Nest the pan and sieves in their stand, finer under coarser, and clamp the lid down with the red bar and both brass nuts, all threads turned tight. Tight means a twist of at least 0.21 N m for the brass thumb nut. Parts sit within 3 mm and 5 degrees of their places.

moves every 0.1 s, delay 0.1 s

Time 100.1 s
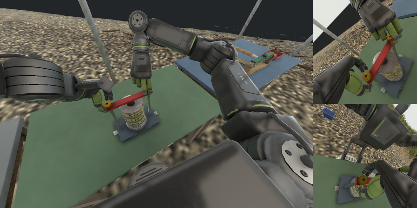C552 R490577336500600500511500401043t515518624i524575625m506576625r490540566l479540559e551544337 L452577313500600499512499401044t515483624i524424625m506424625r490459566l478461560e396498249 E478552

R501499499500450500500t500503500i500496500m500497500e469443484 L503499499500450500500t500497500i500504500m500503500
R501499499500463500500t500510500i500495500m500490500e478462487 L502498499501463500500i500503500m500502500
R501499499500482500500t500510500i500495500m500495500 L501499499501482500500t501485498i499507499m500507498r500500499l500499499
Rt500504500i500495500m500495500 L499500500500494500500t500496500i500505500m500505500r500501500l501500500
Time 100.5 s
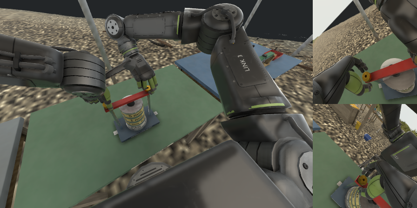C552 R490576336500600500570500429037t515521624i524572625m506572625r490540566l479540559e539523332 L452577313500600500570500428040t515481624i524427625m506426625r490459566l478461560e413491259 E478552

Rt500503500i500495500m500497500 Lt500497500i500504500
Rt501511497i499495499m500493498r500500499 L500499499t499504501i501503500m500503501r500500501
R500500499500500500500t502522493i498490497m500489496r500500497l500500497 Lt500499500i500501500m500501500
Lt501481495i499509498m500509497r500499498l500499498
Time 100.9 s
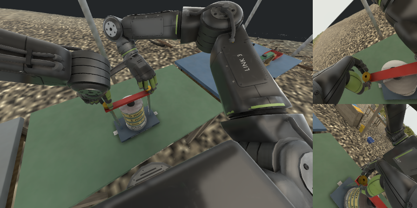C552 R490576336500600500573500432026t515527624i524568626m506568626r490540566l479540559e538522331 L452577313500600500574500432030t515476624i524432625m506431625r490460566l479461560e414491260 E478552

R500499499t502521493i499489497m500488496r500500497 Lt504465487i498517495m500516493r500500497l500500497
Rt502519494i499490497r500500497l501501498 Lt504462484i497519493m499518492
R500499499500509500500t501517495i499491498m499489497l501501498e502498499 L500499499500508500500t504469487i498516494m499515493r500500497l501500497
R500499499500530500500t501516496m499490497r500500497l500501498 L499499499500530500500t503470488i497516495m499515494r500500497
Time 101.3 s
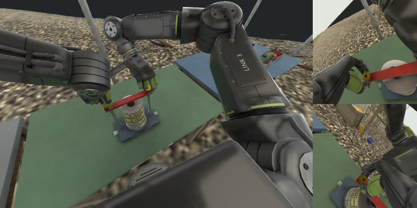C552 R490577336500600500573500432024t515528624i524567625m507567625r490540562l479540556e538523332 L452577313500600500573500432023t515472623i524434625m506433624r490460564l479461557e415491260 E478552

R500499499501548500500t501514496i499493498m499491497r500500497l500500498e524500502 L499498499500548500500t503473490i498515495m500513495l501499498
R500500499500553500500t501513496i499494498m500492497l500500498 L499498499500553500500t501477493i498512497m501511497r500500497l500500498
R500499499500552500500t501510498i499496499m500494498r500501497l500501498e537498499 L499499499500552500500t500482495i499509498m501508498l500500498e453527473
R500499499500546500500l500501498e538504499 L499499499501547500500t499486496i499507498m501506498r500499497l500500498
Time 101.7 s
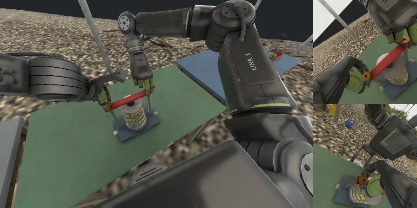C552 R490576336500600500523500403024t515528624i524567625m506566625r490540559l479541553e547522332 L452577313500600499524499403023t516472624i524434625m505434624r490460560l479460555e398497251 E478552

R500499499500541500500t501512497i499494499e537513501 L499499499501541500500t499490497i499506498m500505498l500499498
R501499499500539500500r499501499 L499499500500539500500t498494498i499504499m500503499r499499498
R501499499500538500500t500512497i499495499 L499499500500538500500t498493499i499505499m500504499r499499498e476536498
R500499499500537500500t501510497r499501499 L499499499500538500500t499487497i499508498m500506498l500499499e476549506
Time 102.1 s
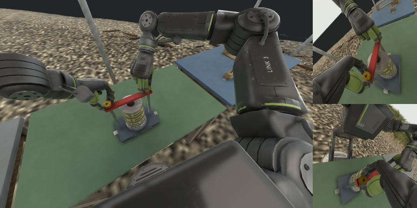C552 R490577336500600500460500408024t515527624i524567625m506567625r490541557l478542551e563525331 L452577313499600500461500408025t516473624i524434625m506433625r490459558l479460552e384508244 E478552

R500499499500538500500r500502499 L498499499500538500500t500480494i499511497m500509496r500498499e482550511
R500500499501540500500i499496499 L499499500499540500500t499481494
R500499498501542500500t501512498i499495499 L499499500499542500500t499483495m500509497
R500499499500544500500t501514497i499494499m500493498e525482481 L499499500500544499500t499485495
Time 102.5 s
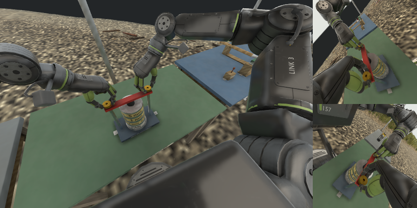C552 R490576336500600500417500445025t515527624i524567625m506566625r490543556l478542551e577522326 L451577313499600500417499444024t516472624i525434625m506433625r490457556l478459551e377526248 E478552

R500500499500545500500t502516496i499493498m500492497 L499500500500546499500t498485496
R500500498500543500500t502514496i499494498e507465476 L499499500499544500500t498486496i498510497
R500500498500538501500t502511497i498495498m500493497 L500499499499539500500
R499500499500534500500m500494498 L500499499499534500500t499487497i498510498e518505526
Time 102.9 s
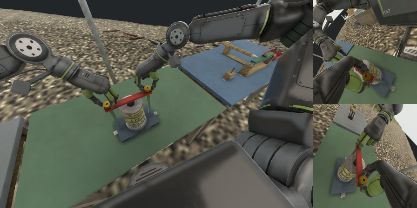C552 R490577336500600500400500506024t514528624i524566625m506567625r490543556l478542551e584512317 L451577313500600501400500506024t516472624i525434625m506433625r490457556l478459551e381535260 E478552

R499500499500532499500 L500499499500532501500i498509498m500508498
R500499498500531499500t502515496i499493499m500492498e474462477 L500500500500531501500
R500500498500531500500t502518495i499492498m500491497e478475484 L500500500499530500500t499488497i498508498m500507498
R500500499500530500500i499491498m500490496e482486493 L500500500499530500500t499490497i499507498m500506498
